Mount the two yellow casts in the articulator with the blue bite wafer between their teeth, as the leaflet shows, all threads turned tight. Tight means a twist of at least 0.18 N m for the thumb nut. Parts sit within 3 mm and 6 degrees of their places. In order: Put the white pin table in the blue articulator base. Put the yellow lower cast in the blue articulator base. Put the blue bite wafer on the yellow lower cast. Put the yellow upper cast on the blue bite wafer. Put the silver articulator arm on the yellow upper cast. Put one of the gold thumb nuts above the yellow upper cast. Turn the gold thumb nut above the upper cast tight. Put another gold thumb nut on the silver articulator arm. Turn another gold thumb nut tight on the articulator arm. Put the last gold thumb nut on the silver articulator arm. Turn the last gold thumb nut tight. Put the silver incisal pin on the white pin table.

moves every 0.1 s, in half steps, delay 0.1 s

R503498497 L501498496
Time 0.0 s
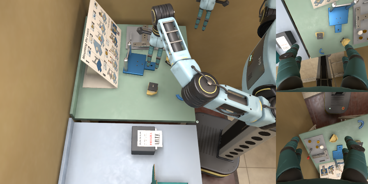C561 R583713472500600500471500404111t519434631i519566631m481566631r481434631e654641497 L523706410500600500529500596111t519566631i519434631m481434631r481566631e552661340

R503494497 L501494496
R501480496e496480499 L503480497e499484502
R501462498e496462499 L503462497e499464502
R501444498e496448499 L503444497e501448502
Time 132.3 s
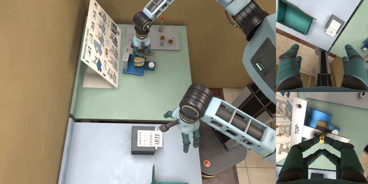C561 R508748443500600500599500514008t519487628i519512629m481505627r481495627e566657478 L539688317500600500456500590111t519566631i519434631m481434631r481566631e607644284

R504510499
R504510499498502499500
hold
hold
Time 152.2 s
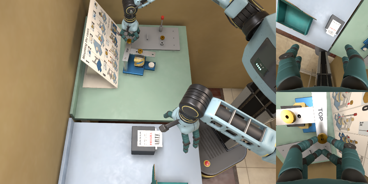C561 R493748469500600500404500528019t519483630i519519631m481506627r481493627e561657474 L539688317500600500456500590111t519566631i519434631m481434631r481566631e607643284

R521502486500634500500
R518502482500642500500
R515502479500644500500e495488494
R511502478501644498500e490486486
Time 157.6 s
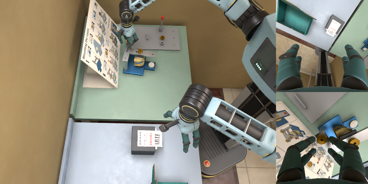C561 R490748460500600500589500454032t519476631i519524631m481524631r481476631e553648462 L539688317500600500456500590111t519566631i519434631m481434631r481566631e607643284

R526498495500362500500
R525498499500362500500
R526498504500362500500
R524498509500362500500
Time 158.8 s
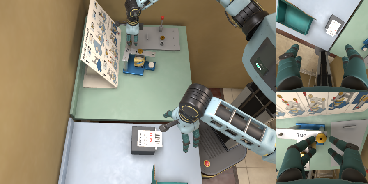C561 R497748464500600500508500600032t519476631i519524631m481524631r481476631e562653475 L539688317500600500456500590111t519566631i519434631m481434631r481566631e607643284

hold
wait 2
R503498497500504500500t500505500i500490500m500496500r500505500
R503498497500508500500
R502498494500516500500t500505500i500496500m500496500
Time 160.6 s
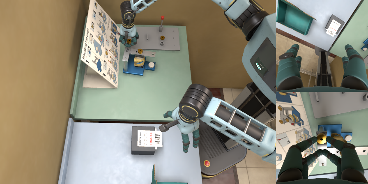C561 R490748460500600500593499462019t518481630i519517631m481507627r481495627e554649462 L538688317500600500456500590111t519566631i519434631m481434631r481566631e608643284

R486498512502634501500
R490498518500634500500
R494498519500634500500
R497496522500634500500
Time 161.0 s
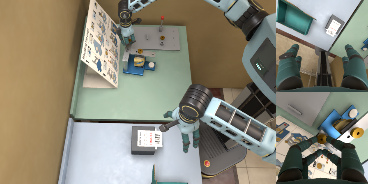C561 R487748462500600500537500407019t518482630i519518631m481507627r481495627e551649458 L539688317500600500456500590111t519566631i519434631m481434631r481566631e608643284

R501498523502634501500
R506498523502632501500
R511498520502632501500
R515498519500632500500
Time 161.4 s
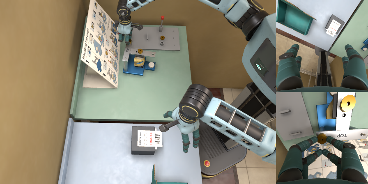C561 R487748466500600500459500409019t518482630i519518631m481507627r481495627e550649455 L539688317500600500456500590111t519566631i519434631m481434631r481566631e608643284

R518498518500634500500
R521498513500634500500
R524498509502632501500
R524498505502622501500
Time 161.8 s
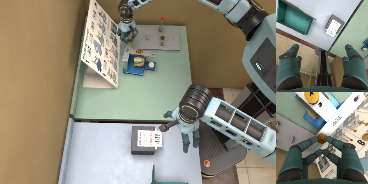C561 R490748468500600500410500457019t519482630i519518631m481507627r481495627e549647453 L539688317500600500456500590111t519566631i519434631m481434631r481566631e607643284

R522498503500604500500
R516498501500568500500
R511496499500534500500
Rt500509497i500482493
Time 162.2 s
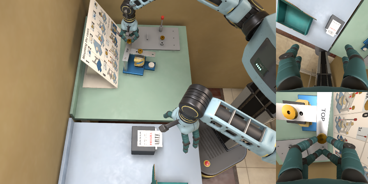C561 R492748469500600500401500514019t519482630i519518631m481507627r481495627e549644449 L538688317500600500456500590111t519566631i519434631m481434631r481566631e607643284

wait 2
Rt500506498i500486495m500496499r500504498
R504498499500494500500t500502500i500495499m500499500r500501500
R502498501500486500500t500499500i500501500m500501500r500499500
R502498501500476500500t500497500i500503500m500503500r500497500
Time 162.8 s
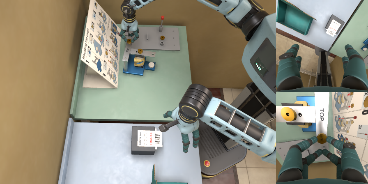C561 R492748469500600500401500515020t519481631i519518631m481507627r481494627e549644449 L538688317500600500456500590111t519566631i519434631m481434631r481566631e608643284

R498498501500454500500t500495500i500505500m500505500r500495500
R492498500500428500500t500494500i500505500m500510502r500488502
R487498496500400500500t500497500i500505500m500511503r500487503
R482498490500380500500i500502500m500510503r500488503
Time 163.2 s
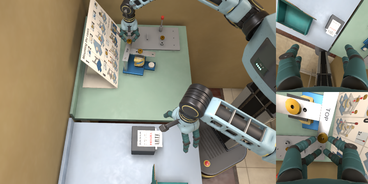C561 R491748469500600500401500483031t519476631i519524631m481514628r481487628e549646451 L539688317500600500456500590111t519566631i519434631m481434631r481566631e607643284

R483498487500368500500t500501500i500499500m500507502r500492502
R488496486500364500500m500505501r500495501
R491496481500364500500i500499500
R494496479499364502500
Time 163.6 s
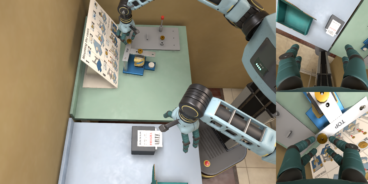C561 R488748467501600500434500425032t519476631i519524631m481522631r481478631e549648454 L538688317500600500456500590111t519566631i519434631m481434631r481566631e607643284

R499498477499364502500
R503498476499364502500
R508496475500364500500
R513496479500362500500
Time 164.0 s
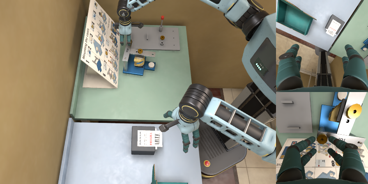C561 R487748464500600500510500400031t519476631i519524631m481523631r481477631e550649457 L539688317500600500456500590111t519566631i519434631m481434631r481566631e608643284

R517498480500362500500
R520498483499364502500
R522498488499364502500
R526498491500364500500
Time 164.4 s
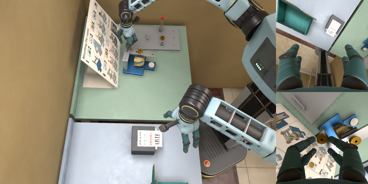C561 R489748460500600500586500448031t519476631i519524631m481523631r481477631e553649462 L539688317500600500456500590111t519566631i519434631m481434631r481566631e607643284

R528498496500364500500
R525496499500362500500
R525496506500362500500
R524498509500364500500
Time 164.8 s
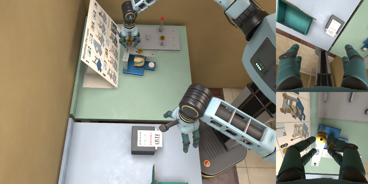C561 R493748460500600500596500528031t519476631i519524631m481523631r481477631e557650468 L539688317500600500456500590111t519566631i519434631m481434631r481566631e607643284

R521498513500364500500
R518498516500364500500
R513498519500362500500
R511498520500362500500
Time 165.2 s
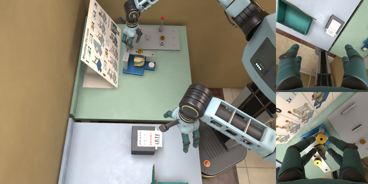C561 R496748462500600500545500589031t519476631i519524631m481523631r481477631e561653473 L539688317500600500456500590111t519566631i519434631m481434631r481566631e607643284

R506498523500364500500
R500496521500366500500
R496496520500374500500
R496498513500390500500
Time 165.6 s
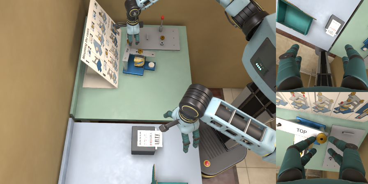C561 R496748466500600500466500594031t519476631i519524631m481523631r481477631e563656475 L539688317500600500456500590111t519566631i519434631m481434631r481566631e607643284

R498498508499426502500
R501498502
R502496501500488500500
hold
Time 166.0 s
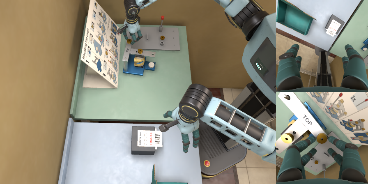C561 R495748468500600500431500572031t519476631i519524631m481523631r481477631e563656476 L538688317500600500456500590111t519566631i519434631m481434631r481566631e607643284

hold
hold
R504498499500504500500t500504500i500494499m500496500r500504500
R507498498499508502500i500494499
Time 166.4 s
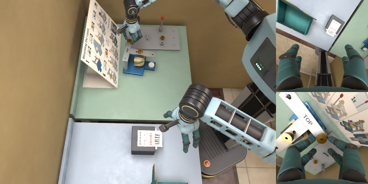C561 R495748468501600500430500572031t519476631i519524631m481523631r481477631e562656475 L539688317500600500456500590111t519566631i519434631m481434631r481566631e607643284

R507498498499516502500t500504500i500495500m500496500r500504500
R507498496500530500500t500504500i500496500m500496500r500504500
R509496490500558500500t500499500i500501500m500496500r500504500
R510496486500586500500t500499500m500496500r500504500e499494498
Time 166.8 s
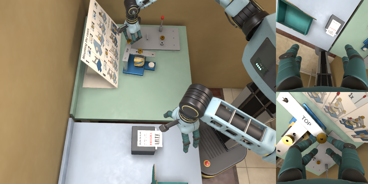C561 R496748467500600500444501583023t519480631i519519631m481518631r481482631e563656476 L539688317500600500456500590111t519566631i519434631m481434631r481566631e607643284

R512498483502610501500t500502499i500497499m500498499r500502499e499494498
R508498480500624500500t500507498i500489497m500493497r500507497
R505498476500632500500t500511497i500483495m500488495r500512495
R501498477500636500500t500512496i500483494m500487495r500513495
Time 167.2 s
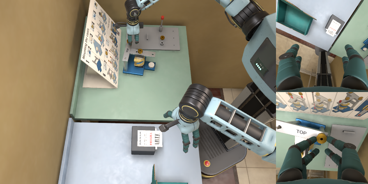C561 R497749464500600500511500599021t518481631i519518631m481512629r481488629e562654475 L539688317500600500456500590111t519566631i519434631m481434631r481566631e607643284

R494496477500636500500i500483494
R491498481500636500500m500495498r500505498
R488498484500636500500
R485498489500636500500
